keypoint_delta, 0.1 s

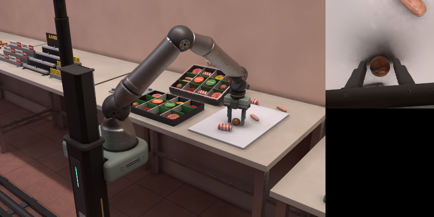R 317 730 1549, 0 100 0, 85 0 -53, 52. Base. Camera 762, -1 39 92, 100 3 0

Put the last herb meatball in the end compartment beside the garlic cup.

R500500500504500498496500502
